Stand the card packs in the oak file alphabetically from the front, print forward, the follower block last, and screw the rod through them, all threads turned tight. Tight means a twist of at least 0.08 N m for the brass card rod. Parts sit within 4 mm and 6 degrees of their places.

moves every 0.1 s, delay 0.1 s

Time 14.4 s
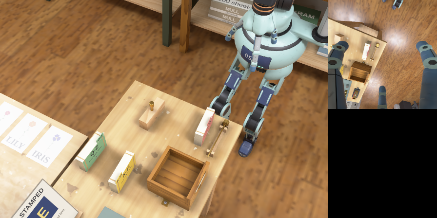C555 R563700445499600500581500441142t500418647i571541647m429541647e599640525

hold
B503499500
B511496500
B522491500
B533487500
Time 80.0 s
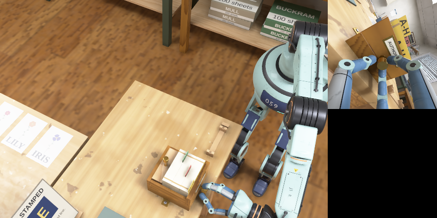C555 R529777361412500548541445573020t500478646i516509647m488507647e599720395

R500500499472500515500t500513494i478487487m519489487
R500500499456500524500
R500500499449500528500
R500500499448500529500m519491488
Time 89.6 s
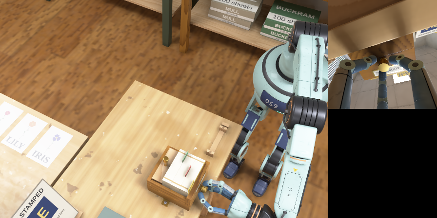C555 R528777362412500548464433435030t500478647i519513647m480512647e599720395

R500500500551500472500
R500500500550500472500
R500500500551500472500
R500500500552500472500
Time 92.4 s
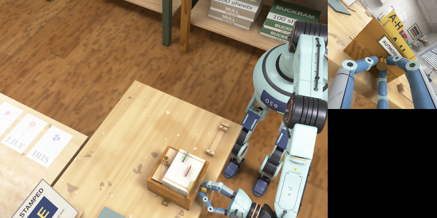C555 R528777362412500548547488587016t500482646i514509646m489507646e599719395

R501500500452501526500i482489489
R501499500452500526500
R501499500452500527500
R501499501452501527500
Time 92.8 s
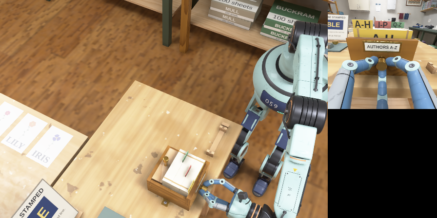C555 R528777361412500548537565567015t500482646i512509645m488506646e599719395

R501499501452501526500t500515492i484488490
R502499501453501526500
R502499502453501526500
R502499502453500526500
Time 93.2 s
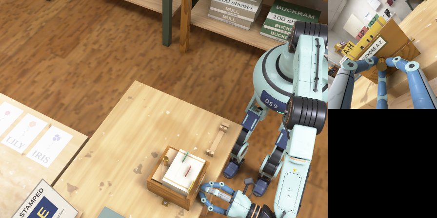C555 R527777361412500548502600504015t500482646i512509645m488506646e599720395

R502499502452500526500
R503500503452501526500i486487490m520490488
R503500503452501526500
R503500503452501526500
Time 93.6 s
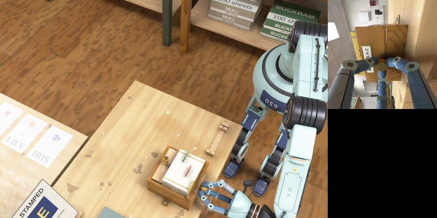C555 R527776361412499548466571438016t500483646i511510645m487507646e599720395

R503501503453501525500
R503501503455501524500t499514493i486485489
R503502502464501519500
R502502502474500514500
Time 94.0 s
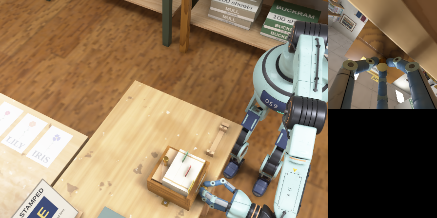C555 R527776361412500548452501412016t500484645i512511646m488508646e599720395

R502502502478500512500
R502503502479501511500t499513494i485484489m521487487
R502503502479501511500
R502503502479500511500
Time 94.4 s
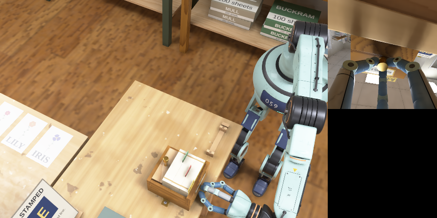C555 R527776361412499548455467417016t500484645i512511646m488508646e599720395

R502503501479500511500
R502503501479500511500
R502503501479500511500
R502503501479501511500
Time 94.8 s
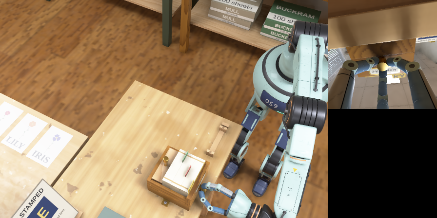C555 R528776361412499548464435433016t500484646i512511646m488508646e599720395

R502503501479501511500
R502503501478500511500
R502503501478500511500t499513493i484483488m520487486
R501503500479500511500
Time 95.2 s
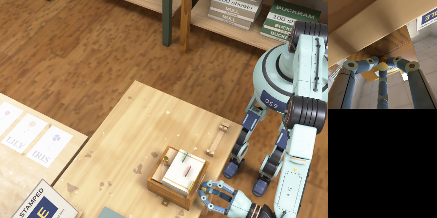C555 R528776362412499548478412459016t500484646i513510646m489508646e599719395

R501503500479500511500
R501503500479500511500
R501503500479500511500
R501503500479500511500
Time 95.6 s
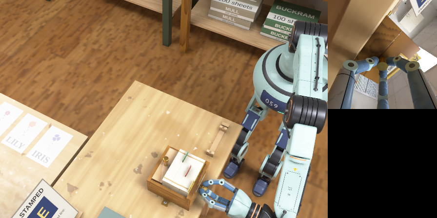C555 R528776362412500548495401490016t500483646i514509646m489508646e599719395

R501503500479500511500
R501502499479500511500
R501502499479500511500t499514493i483485488m518487487
R501502499481500510500t499514493
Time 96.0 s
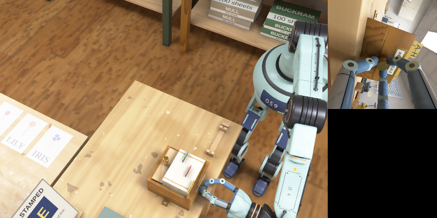C555 R528776362412500548512403522016t500483646i514509646m490508646e599719395

R501502499489500506500
hold
hold
R500500500500500500500
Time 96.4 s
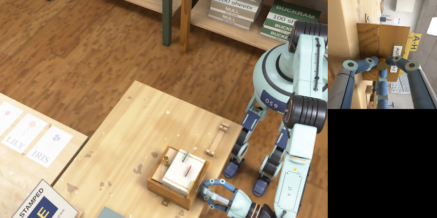C555 R528776362413500548522411539015t500483646i514509646m490508646e599719395

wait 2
Rt499515493i482487488m517488488
R500501499t499512494i486489491m514490491
R501501499502500499500t500505498i494496497m506496497
R501502499504500497500t500499500i501500500m499500500
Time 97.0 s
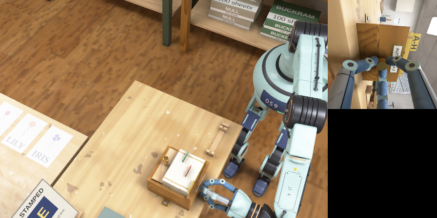C555 R528776362412500548521410538016t500482646i514509646m489507646e599719395

Rt500497500i503501500m498501500
R500502499503500498500t500495500i504501500m496502500
R500501500520500489500t500495500
R500500500539500478500t500499500i502500499
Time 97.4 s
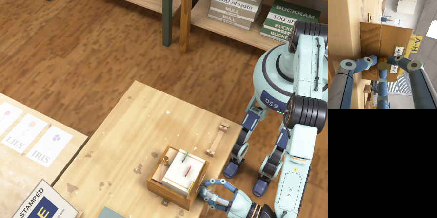C555 R528777362413500548513404525025t500478646i518511646m486510646e599719395

R500500500549500473500
R500500500551499472500t500501500i501500500
R500500500550499472500
R500500500551500472500t500499500m496502500
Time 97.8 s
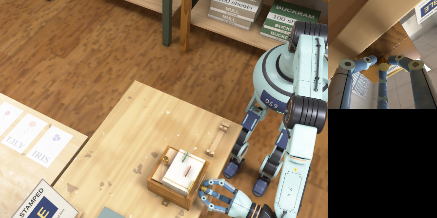C555 R528776362412500548473416452026t500478646i519511646m485510647e599719395

R500500500551500473500
R500500500551500472500
R500500500550500472500i501500500m498501500
R500500500551500472500
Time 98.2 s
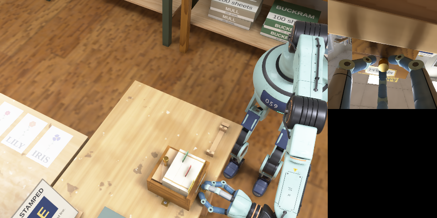C555 R528776362413500548452488413029t500477646i519511646m481512646e599719395

R500500500551500472500m499500500
R500500500552500472500
R500500500551499472500
R500501500550500473500
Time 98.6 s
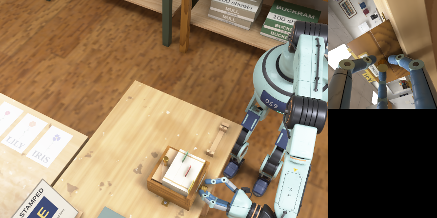C555 R528776362412500548466570437030t500477646i520511646m480512647e599719395

R500500500551500473500
R500500500552500472500
R500500500551500472500
R500501500551500472500
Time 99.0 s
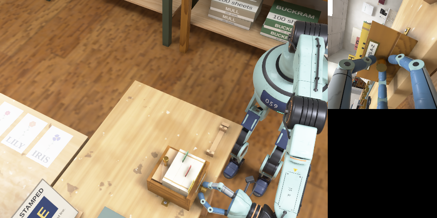C555 R528776362412500548503600507030t500477646i520511646m480512647e599720395

R500500500551500472500
R500500500551500472500
R500500500551500472500
R500500500551499472500
